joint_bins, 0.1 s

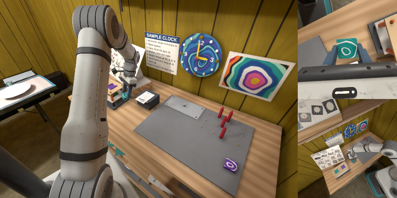R joints -46 38 91 14 64 43, 402 419 161, -31 0 -95, 8 100 -2, 48. Torso joints 557. Camera 114 -206 660, 46 63 -63, 79 -61 -4

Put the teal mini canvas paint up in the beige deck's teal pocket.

124 131 121 131 129 145 99 128
